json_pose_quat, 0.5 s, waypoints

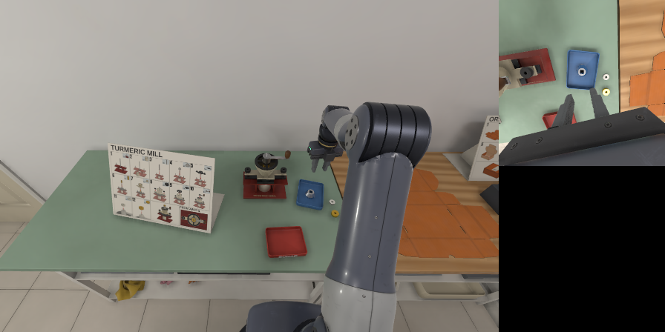R 613 -42 193, 1 -1 -100, 23 -97 1, 33. Base. Camera 22 162 781, 70 7 -71, 11 -99 0
{"arm": {"position": [0.613, -0.042, 0.193], "rotation": [0.006, 0.993, 0.118, 0.005], "gripper": 0.033}, "base": [0.000, 0.000, 0.000]}

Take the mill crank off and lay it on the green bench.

{"arm": {"position": [0.633, 0.077, 0.255], "rotation": [0.004, 0.837, 0.546, 0.003]}}
